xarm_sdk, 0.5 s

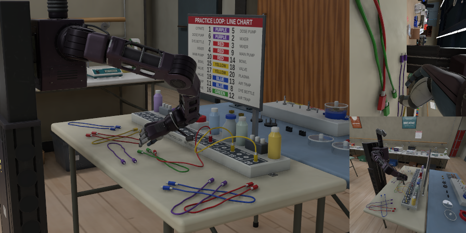R 329 -55 42, -20 71 -68, -98 -21 7, 14, tips 13 21 105, 13 58 105, 5 36 62, -8 34 56, -18 33 50. Base. Camera -384 -1550 526, 48 85 -22, 87 -49 0
arm.set_servo_cartesian([328.8, -54.7, 41.9, 173.8, 47.2, -82.6])
arm.set_gripper_position(144)
arm.move_thumb(12.7, 20.7, 104.6)
arm.move_index(12.8, 57.8, 105.0)
arm.move_middle(5.2, 36.0, 62.3)
arm.move_ring(-8.4, 33.8, 55.7)
arm.move_little(-18.0, 32.5, 50.5)
base.move(0.0, 0.0, 0.0)

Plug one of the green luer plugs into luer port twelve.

arm.set_servo_cartesian([324.9, -40.7, 34.3, 173.4, 46.9, -82.5])
arm.move_thumb(12.6, 20.7, 103.8)
arm.move_index(12.6, 57.4, 105.0)
arm.move_middle(5.1, 36.1, 62.6)
arm.move_ring(-8.5, 34.1, 54.8)
arm.move_little(-17.8, 32.4, 50.5)
base.move(0.0, 0.1, 0.0)
